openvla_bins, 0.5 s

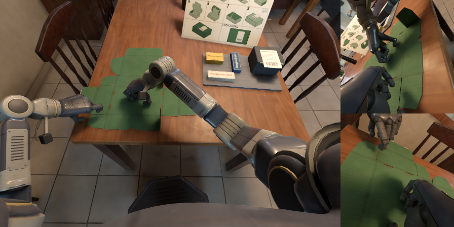R -138 -50 697, -1 57 82, -93 -31 21, 30, tips 16 16 107, 16 78 107, 6 44 74, -10 40 66, -21 39 60. L -319 7 639, -1 28 96, -87 46 -14, 31, tips 16 -15 107, 16 -78 107, 6 -44 74, -10 -40 66, -22 -39 60. Base. Head -9 60. Camera 1339, 0 -50 -87

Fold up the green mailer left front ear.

128 128 128 128 128 128 81 128 128 128 128 129 129 128 128 128 128 128 128 128 128 128 127 136 144 128 129 130 82 128 128 128 128 128 128 128 128 128 128 128 128 128 128 128 128 128 128 128 128
